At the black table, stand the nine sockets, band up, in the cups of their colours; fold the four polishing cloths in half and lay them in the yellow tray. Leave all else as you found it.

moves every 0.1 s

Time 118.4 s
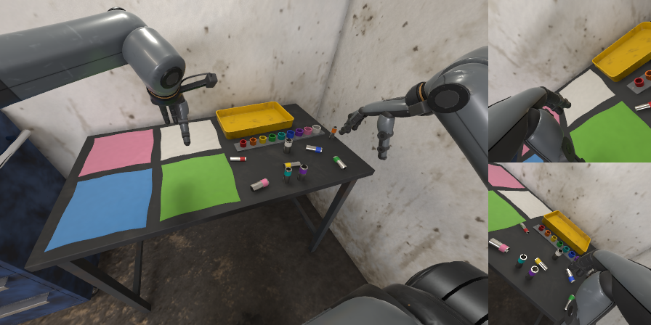C542 R576575351500600500462500592096t517487622i529606624m506607625r482607621e617580263 L458572362500600500538500407096t517513622i529394623m506393625r482393621e405526274

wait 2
Rr501490501
Rr504458495
Rr505437468
Rr504448448
Rr501476453
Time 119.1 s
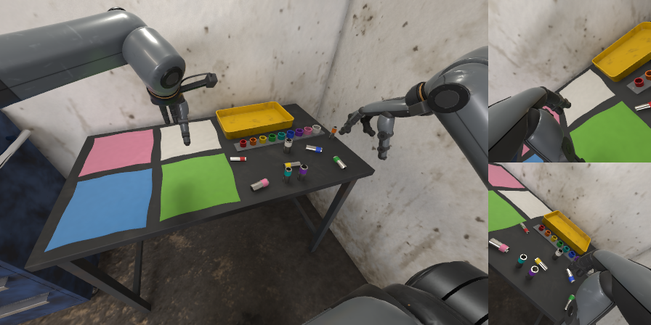C542 R576575351500600500462500592096t517487622i529606624m506607625r487544592e617580263 L458572362500600500538500407096t517513622i529394623m506393625r482393621e405526274

hold
Rr500500492
hold
Lm500502500
Lm500519499r501511502
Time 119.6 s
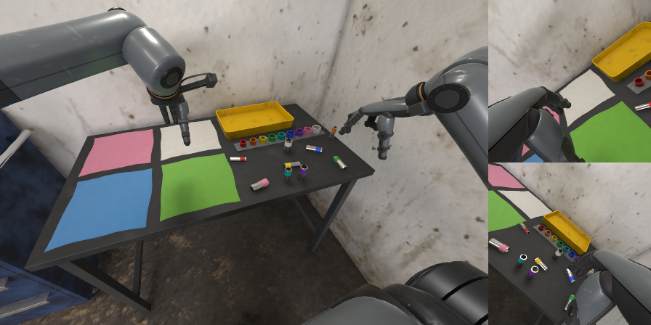C542 R576575351500600500462500592096t517487622i529606624m506607625r487540567e617580263 L458572362500600500538500407096t517513622i529394623m506394625r482393621e405526274

Lm500544486r504542495
Li500501500m500556464r505563468
Lm500542457r504552450
Lm500519468r501525456
hold
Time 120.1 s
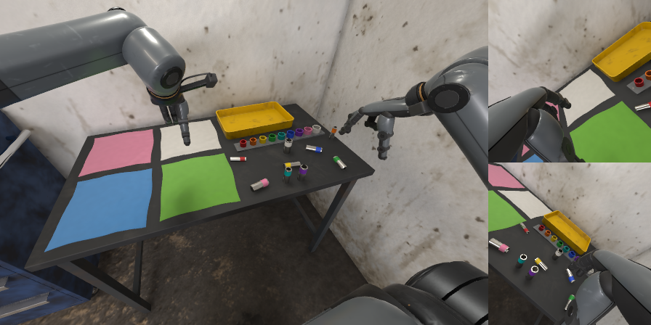C542 R576575351500600500462500592096t517487622i529606624m506607625r487540567e617580263 L458572362500600500538500407071t517513622i529395624m506456580r487460574e405526274

Lm500502493r500501493
Rt500501500 Lm500500496r500500495
R497501501t500506502i499494501m500494500 Lm500500497r500499496
R492503502500501500500t500511502i499489501m500488500
R486505505500503500500t500514502i499489501m500488500
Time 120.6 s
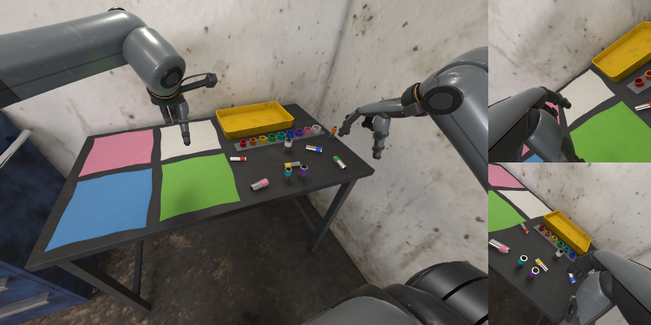C542 R574576351500600500463500593086t517495624i528597625m506599625r487540567e617579263 L458572362500600500538500407071t517513622i529395624m506456575r487460567e405526274

R481507507500504500500t500511500i499488500m500488500
R477509508500505500500t500509499i499488500m500488500
R473511509500505500500t500509499i499489500m500488500
R471511510501506500500t500511500i500495500m500489500
R471511510501506500500t500511500i500496500m500496500r500500499
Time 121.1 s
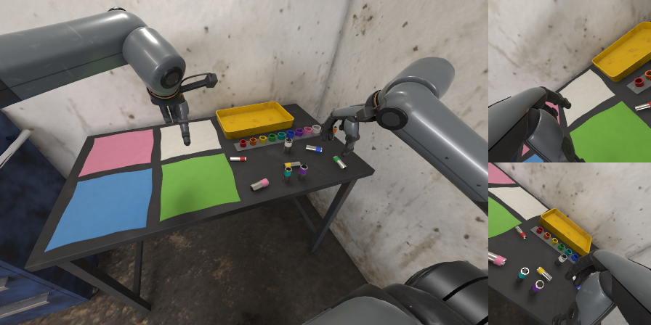C542 R560582356501600500472500596054t517511624i527583625m506581625r487540567e618574268 L458572362500600500538500407071t517513622i529395624m506456575r487460567e405526274

R471512510500506500500t500502500m500498500r500500499
R471512510500506500500t500502500m500498500
R471511510501505501500t501513498i499492499m500491498r500500498
R470511510501505501500t500501500i500498500m500499500r500500501
R472510510500505500500t500507500i500495500m500497500r500500499
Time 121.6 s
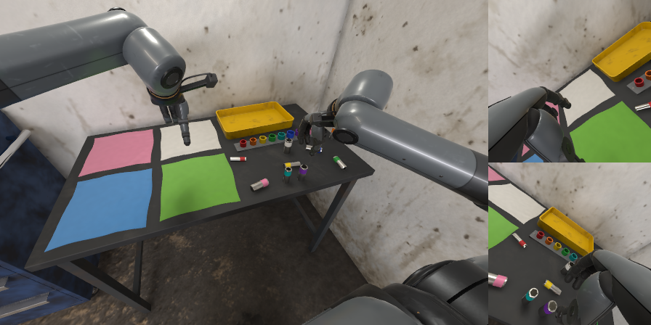C542 R545588361500600500482500598041t517520623i526577625m506576624r487540566e617564278 L458572362500600500538500407071t517513622i529395624m506456575r487460567e405526274

R475509509500505500500t499493501i500502500m500504501r500500501
R480507507501504501500i500502500r500500501
R485505505501503501500
R491503503t500498500
hold
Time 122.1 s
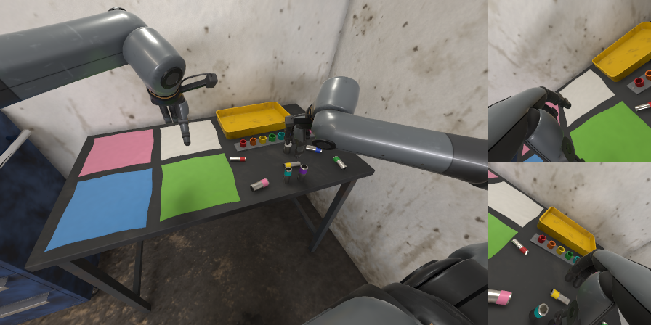C542 R537591364500600500487500599048t517515624i526579625m506579625r487540567e614551286 L458572362500600500538500407071t517513622i529395624m506456575r487460567e405526274

hold
hold
R500504499
R499509498
R499514498
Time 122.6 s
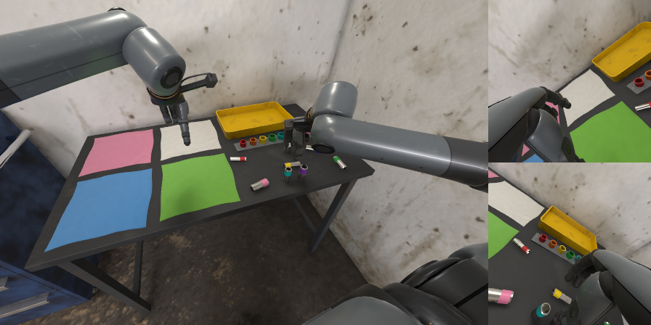C542 R536594364500600500487500599048t517515624i526579625m506579625r487540567e614552286 L458572362500600500538500407071t517513622i529395624m506456575r487460567e405526274

R499518498500501500500
R499522498e499498500
R499524498e501499499
R499525498e500501500
R499524498e499502501
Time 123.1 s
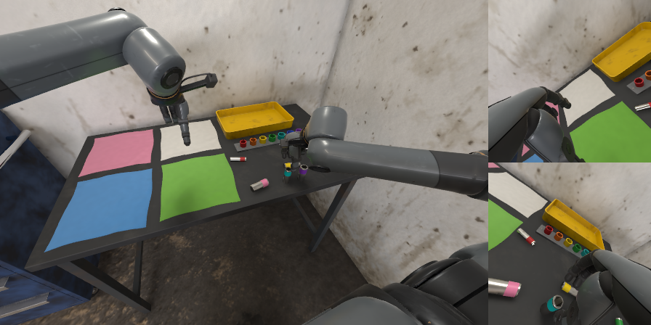C542 R536606363500600500488500599048t517515624i526579625m506579625r487540567e614552286 L458572362500600500538500407071t517513622i529395624m506456575r487460567e405526274

R500523499
R500519500
R500515500
R500511500
R500506500
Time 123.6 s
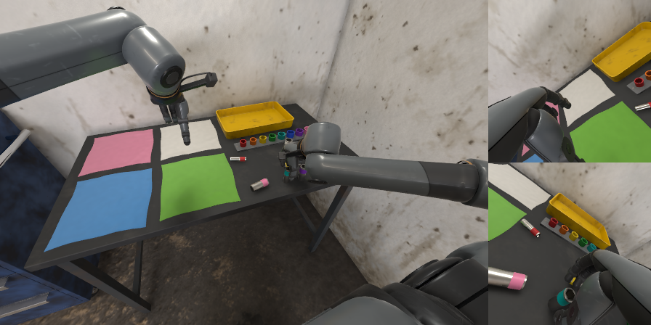C542 R536614362500600500487500599048t517515624i526579625m506579625r487540567e614554286 L458572362500600500538500407071t517513622i529395624m506456575r487460567e405526274

R500502500
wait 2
Rt500506500i500495500m500495500
hold
Ri500495500m500495500
Rt500505500i500495500m500495500
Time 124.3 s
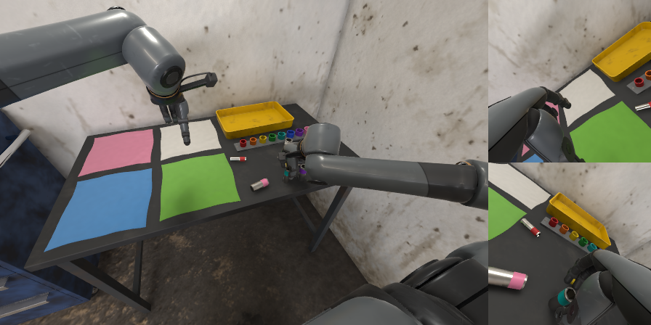C542 R536615363500600500487500599038t517520624i526574625m506574625r487540567e614555286 L458572362500600500538500407071t517513622i529395624m506456575r487460567e405526274

Rt500504500i500495500m500495500
Rt500504500i500495500m500495500
Rt500505500i500495500m500495500
Rt500505500i500495500m500495500
Rt500505500i500495500m500495500
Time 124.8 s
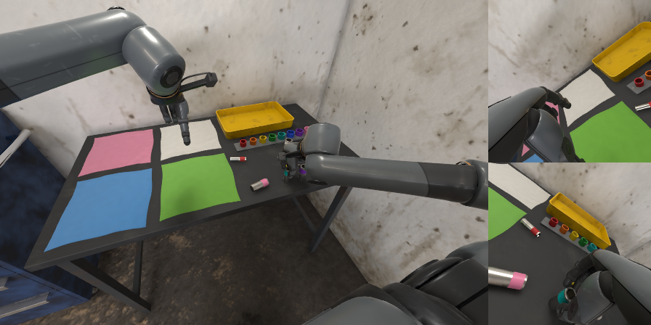C542 R536615363500600500487500599024t517526624i525567625m506567625r487540567e614555286 L458572362500600500538500407071t517513622i529395624m506456575r487460567e405526274

Rt500505500i500495500m500495500
Rt500505500i500495500m500495500
Rt500501500i499495500m500495500
Rt500502499i500499499m500499499
Rt501511497i500496498m500497498r500500499
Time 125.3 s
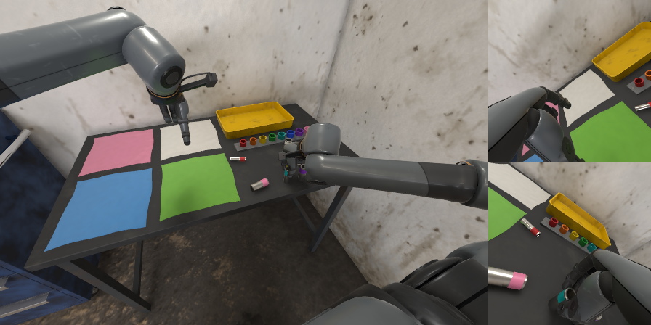C542 R536615363500600500487500599017t517529624i525562625m506562625r487540567e614554286 L458572362500600500538500407071t517513622i529395624m506456575r487460567e405526274

Rt502519494i499493497m500494497r500500497
Rt502523492i499490497m500491496
Rt502521493i499489497m500490496r500500497
Rr500500497
Rt502519494r500500497
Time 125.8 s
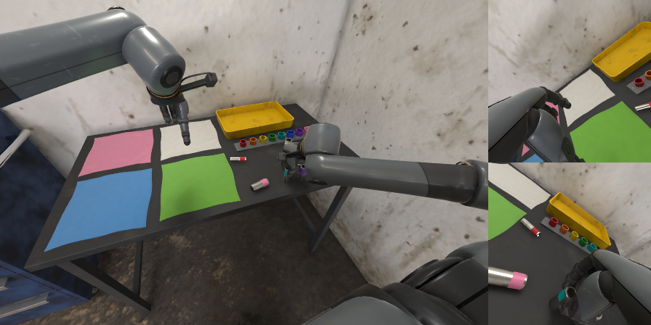C542 R536615363500600500487500599013t517532623i525562625m506561624r487540562e614555286 L458572362500600500538500407071t517513622i529395624m506456575r487460567e405526274

Rr500500497
hold
R500496500r500500497
R500490500
R499483499
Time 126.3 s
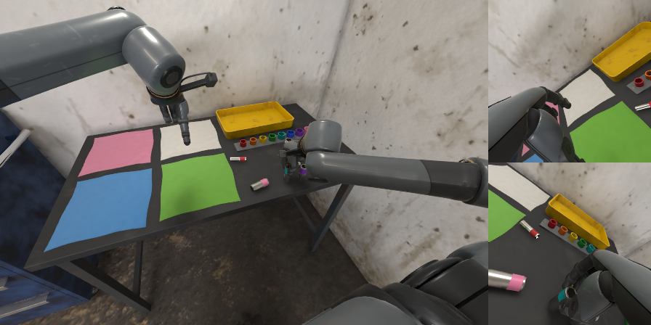C542 R536612363500600500487500599013t517532623i525562625m506561624r487540558e614554286 L458572362500600500538500407071t517513622i529395624m506456575r487460567e405526274

R499476499r500501499
R500469500e500489498
R500465500
R500465506r500501499
R500469516
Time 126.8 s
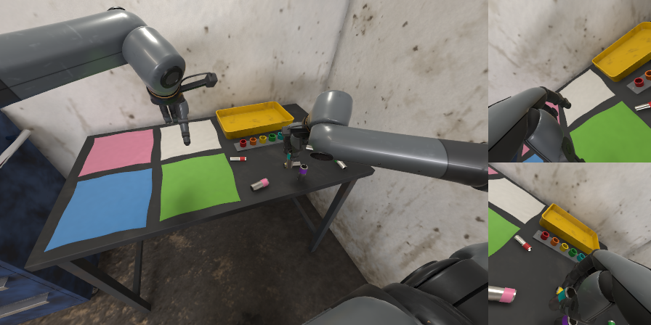C542 R536596365500600500487500599013t517532623i525562625m506561624r487542557e614550286 L458572362500600500538500407071t517513622i529395624m506456575r487460567e405526274

R500477524
R501487528e490475512
R503494529e493501515
R504498532
R503500536
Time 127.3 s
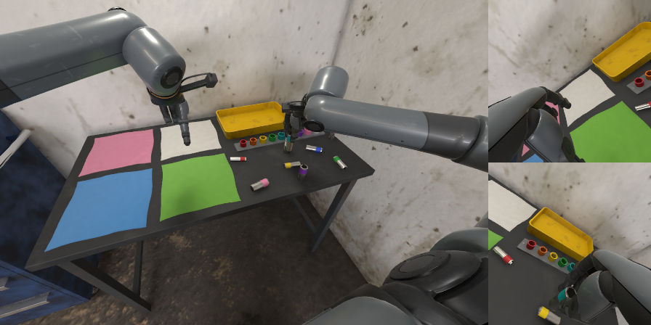C542 R537591381500600500487501599013t517532623i525562625m506561624r487542557e610546294 L458572362500600500538500407071t517513622i529395624m506456575r487460567e405526274

R502501537
R502500537
R502500536
R502500536
R503501537500500501500
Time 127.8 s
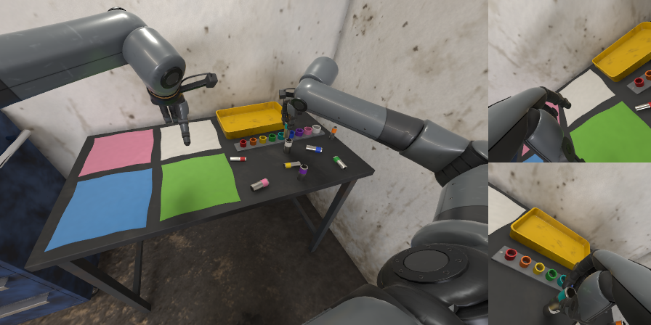C542 R538592401500600499487501599013t517532623i525562625m506561624r487542557e601559307 L458572362500600500538500407071t517513622i529395624m506456575r487460567e405526274

R503500537
R503500537
R503500537
R503504535
R502509533
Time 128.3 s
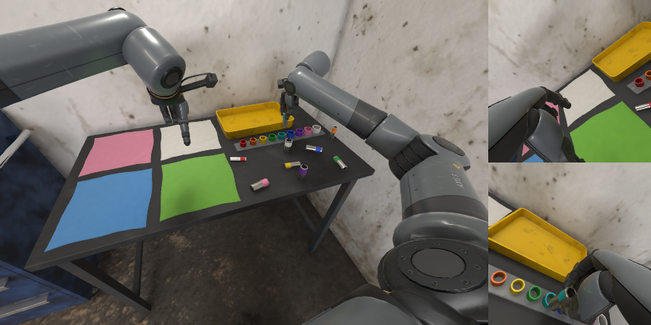C542 R540593420500600499487501599013t517532623i525562625m506561624r487542557e588564318 L458572362500600500538500407071t517513622i529395624m506456575r487460567e405526274

R502517522
R502523511
R502523503
R501516501
R500508500
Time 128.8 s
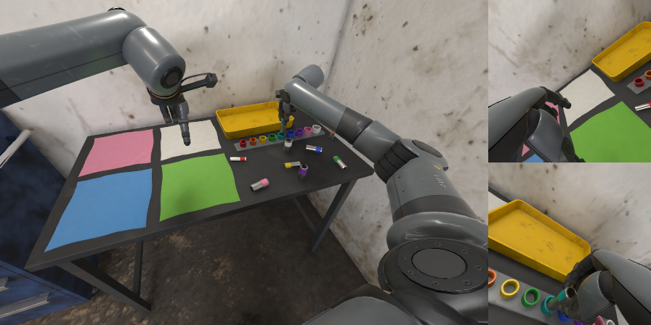C542 R540603425500600500487500599013t517532623i525562625m506561624r487542557e583568320 L458572362500600500538500407071t517513622i529395624m506456575r487460567e405526274

R500503499
hold
hold
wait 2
R500500500501500500500
R500501501502500500500
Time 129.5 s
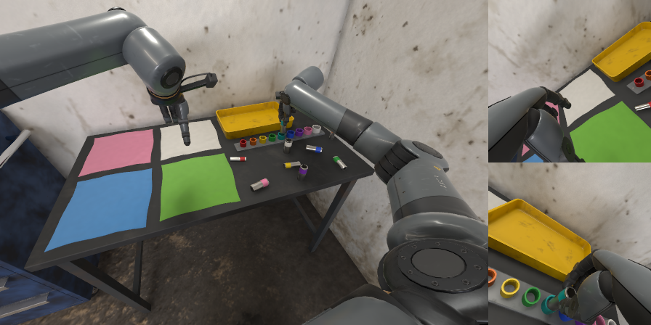C542 R540603425500600500487500599013t517532623i525562625m506561624r487542557e583568320 L458572362500600500538500407071t517513622i529395624m506456575r487460567e405526274

R500502502503500500500
R500503502503500500500
R500503501
R499502500501500500500
R499502500
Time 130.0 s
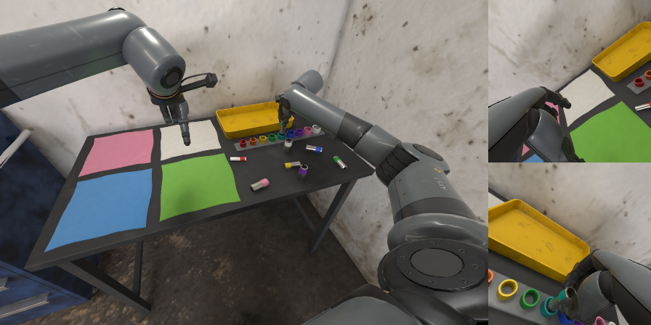C542 R540605426500600504487496599013t517532623i525562625m506561624r487542557e584570319 L458572362500600500538500407071t517513622i529395624m506456575r487460567e405526274

R500502500
hold
R500501500
R500502499
R500502499
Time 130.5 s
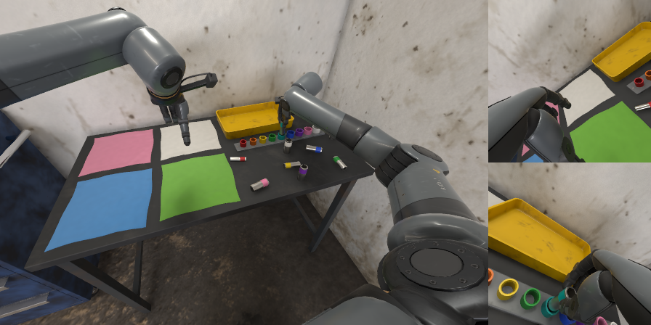C542 R540606426500600504487496599013t517532623i525562625m506561624r487542557e584570319 L458572362500600500538500407071t517513622i529395624m506456575r487460567e405526274

R500501500
R500502500
R500502500
R500503500
R500503500
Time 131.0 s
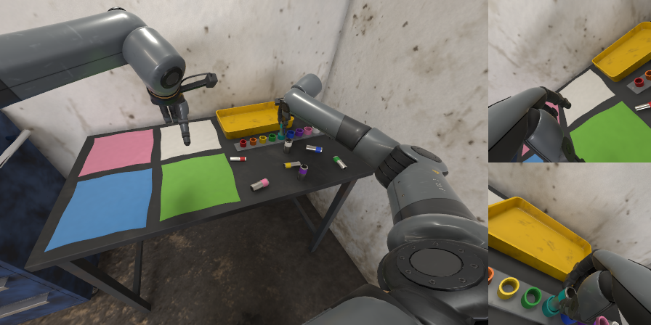C542 R540608426500600504487496599013t517532623i525562625m506561624r487542557e584571319 L458572362500600500538500407071t517513622i529395624m506456575r487460567e405526274

R500504499
R500504499
R500504500
R500504500
R500503500
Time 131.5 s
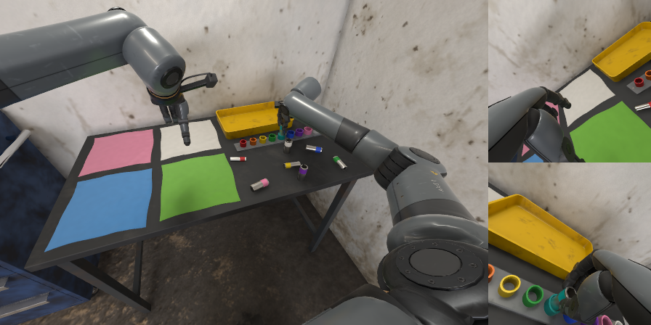C542 R540610426500600504487496599013t517532623i525562625m506561624r487542557e583572319 L458572362500600500538500407071t517513622i529395624m506456575r487460567e405526274

R500503499
R500502499
hold
R500500500
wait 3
Rt502511497i499493498m500495498
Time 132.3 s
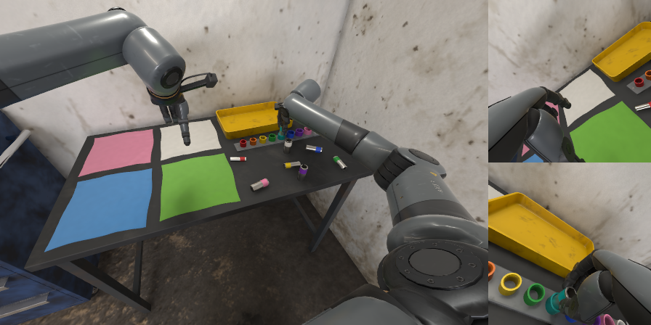C542 R540612426500600504487496599013t517532623i525562625m506561624r487542557e584572318 L458572362500600500538500407071t517513622i529395624m506456575r487460567e405526274

Rt500501500i500499500m500499500
Rt500499500i500501500m500501500
Rt500499500i500502500m500502500
Rt500499500i500502500m500502500
Rt500498500i500503500m500503500
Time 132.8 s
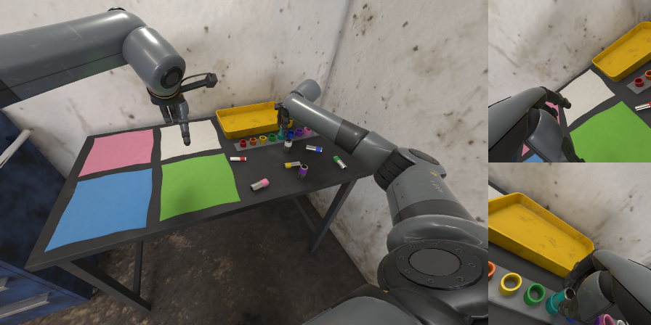C542 R540611426500600504487496599018t517529624i525564625m506564625r487542557e584572319 L458572362500600500538500407071t517513622i529395624m506456575r487460567e405526274

Rt500493500i501507500m500507500r500499503
Rt500488500i501512500m500512500r500499505
Rt500488500i501511500m500512500r500498506
Rr500499506
Rr500500505
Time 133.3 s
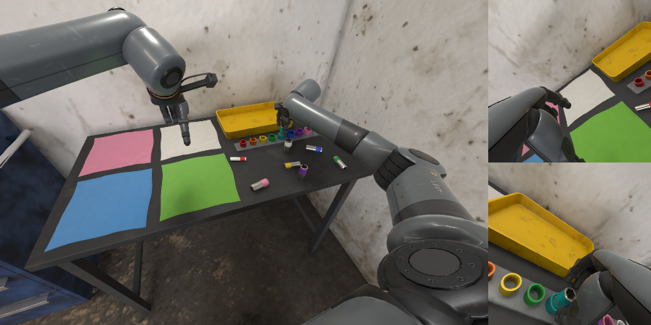C542 R540611426500600504487496599042t517518624i526576625m506576625r487540562e584572319 L458572362500600500538500407071t517513622i529395624m506456575r487460567e405526274

hold
hold
Rr500500501
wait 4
R500497500
R500491500
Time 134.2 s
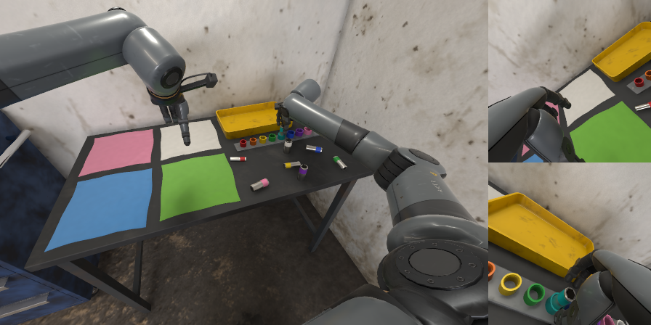C542 R540611426500600504487496599046t516515624i526578625m506578625r487540567e584572319 L458572362500600500538500407071t517513622i529395624m506456575r487460567e405526274

R500483499e502490502
R500476498
R501474492
R502479480
R505487470499500499500
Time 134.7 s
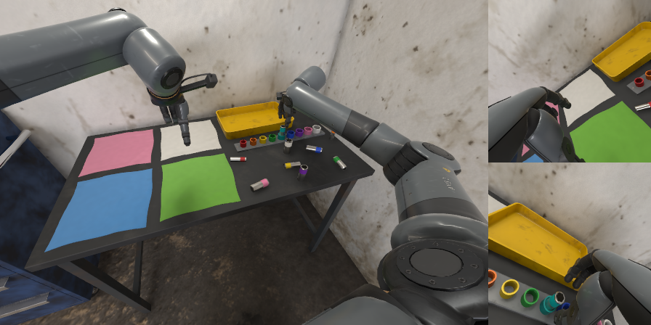C542 R541601422500600505487495599046t516515624i526578625m506578625r487540567e588567317 L458573362500600500538500407071t517513622i529395624m506456575r487460567e405526274

R506494464
R506498462499500500500
R506500463
R506500463e526482475
R506500463498500500500e524476474
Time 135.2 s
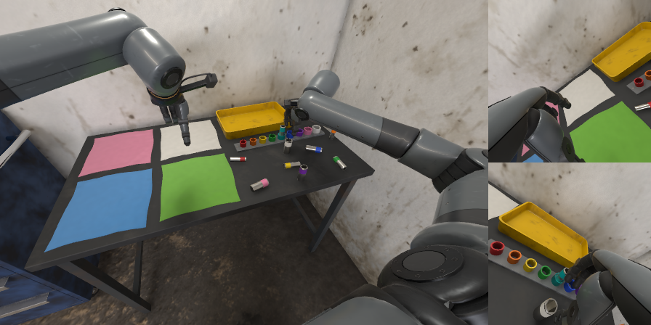C542 R544599402501600504487496599046t516515624i526578625m506578625r487540567e603561304 L458572362500600500538500407071t517513622i529395624m506456575r487460567e405526274

R505500462
R505500462
R505500466
R504500474
R502500480
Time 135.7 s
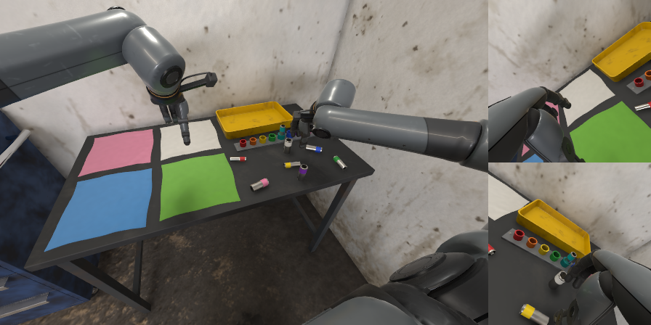C542 R547599384500600502488498599046t516515624i526578625m506578625r487540567e611543291 L458572362500600500538500407071t517513622i529395624m506456575r487460567e405526274

R499500483e488442487
R499501481499499500500
R502500474
R506503468499500500500
R507512471
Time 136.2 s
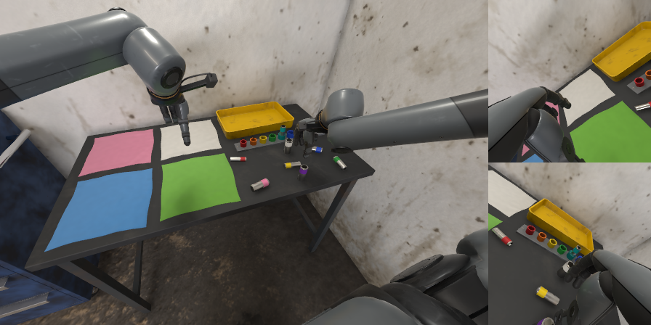C542 R548600371500600501487499599046t516515624i526578625m506578625r487540567e601512281 L458572362500600500538500407071t517513622i529395624m506456575r487460567e405526274

R506523478499501500500
R503529489
R501529497
R501523500
R501516500
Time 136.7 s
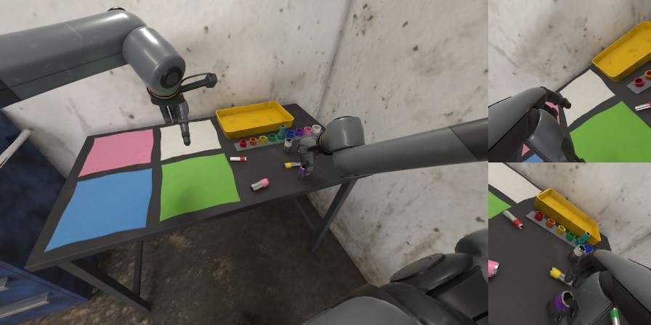C542 R549613365500600500488500599046t516515624i526578625m506578625r487540567e604517282 L458572362500600500538500407071t517513622i529395624m506456575r487460567e405526274

R500508500
R500502500
hold
hold
R501500499t500504500i500496500m500496500
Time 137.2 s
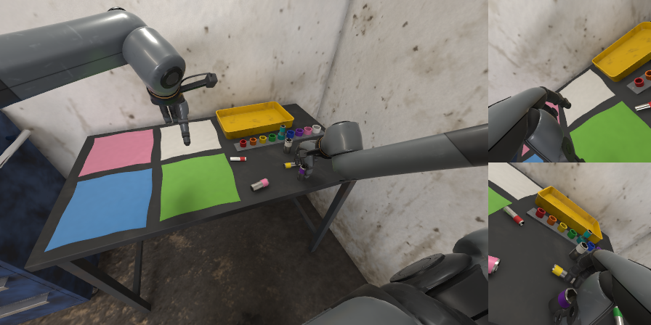C542 R549615365500600500488500599046t516515624i526578625m506578625r487540567e605519283 L458572362500600500538500407071t517513622i529395624m506456575r487460567e405526274

R502500498t500506500i499494500m500495500
Ri499494500m500495500
Rt500505500i499494500m500494500
Rt500505500i499493500m500495500
Rt500505500i499493500m500494500
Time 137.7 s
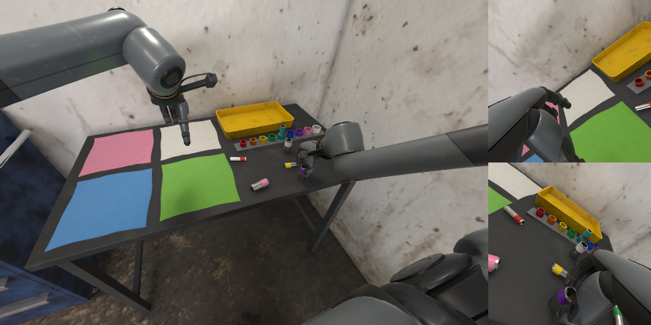C542 R550615365500600500488500599029t516523624i525568625m506570625r487540567e605519283 L458572362500600500538500407071t517513622i529395624m506456575r487460567e405526274

Rt500505500i499493500m500494500
Rt500505500i499493500m500494500
Rt500505500i499493500m500494500
Rt500506500i500497500m500494500
Rt500501500i500498499m500497500
